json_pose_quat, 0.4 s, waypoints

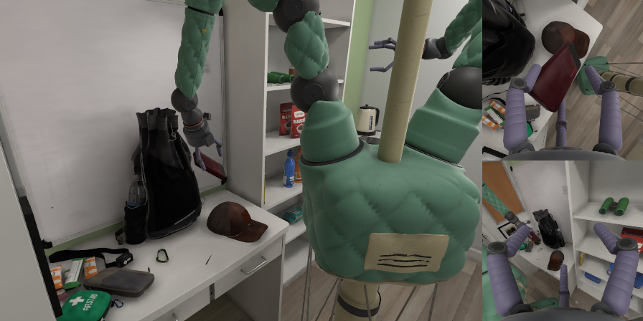R 474 -110 725, 18 98 -7, 91 -14 40, 102. L 223 489 382, 44 -17 -88, 20 -94 28, 77. Camera -683 329 706, 94 5 -34, 5 -100 0
{"right": {"position": [0.474, -0.110, 0.725], "rotation": [0.319, -0.455, -0.573, -0.602], "gripper": 0.102}, "left": {"position": [0.223, 0.489, 0.382], "rotation": [0.116, 0.962, 0.130, 0.211], "gripper": 0.077}}

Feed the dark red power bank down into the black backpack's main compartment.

{"right": {"position": [0.473, -0.111, 0.725], "rotation": [0.319, -0.455, -0.573, -0.603]}, "left": {"position": [0.232, 0.508, 0.503], "rotation": [-0.037, 0.984, 0.040, 0.172], "gripper": 0.037}}
